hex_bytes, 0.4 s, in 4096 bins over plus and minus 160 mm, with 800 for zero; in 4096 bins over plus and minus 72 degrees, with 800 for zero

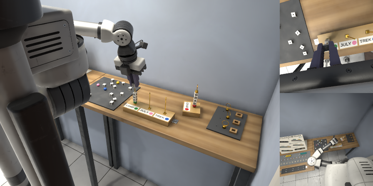R -26 396 729, 14 96 23, 86 -1 -51, 13. Base. Camera 1323, 0 52 85, 100 1 0

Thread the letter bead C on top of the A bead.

7D380788E7FB7FF801FFA800800800
